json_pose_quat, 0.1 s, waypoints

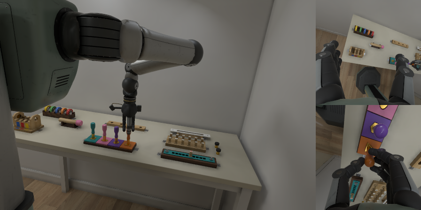R 414 -238 107, 1 0 -100, 96 27 0, 18, tips 0 -16 145, 23 9 145, 0 19 147, -23 9 145. L 432 383 439, 61 -18 -77, 2 -97 25, 126, tips 0 76 145, 23 -74 147, 0 -74 147, -23 -74 147. Base. Camera -411 -427 520, 95 6 -30, 9 -99 9
{"right": {"position": [0.414, -0.238, 0.107], "rotation": [0.004, 0.602, 0.798, 0.000], "gripper": 0.018, "thumb": [0.000, -0.016, 0.145], "index": [0.023, 0.009, 0.145], "middle": [0.000, 0.019, 0.147], "ring": [-0.023, 0.009, 0.145]}, "left": {"position": [0.432, 0.383, 0.439], "rotation": [0.114, 0.939, 0.050, 0.321], "gripper": 0.126, "thumb": [0.000, 0.076, 0.145], "index": [0.023, -0.074, 0.147], "middle": [0.000, -0.074, 0.147], "ring": [-0.023, -0.074, 0.147]}, "base": [0.000, 0.000, 0.000]}

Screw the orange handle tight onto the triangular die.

{"right": {"position": [0.414, -0.237, 0.107], "rotation": [0.003, 0.726, 0.688, -0.001], "gripper": 0.004, "thumb": [0.000, -0.015, 0.145], "index": [0.023, 0.008, 0.145], "middle": [0.000, 0.020, 0.147]}, "left": {"rotation": [0.114, 0.939, 0.050, 0.322]}, "base": [0.000, 0.000, 0.001]}
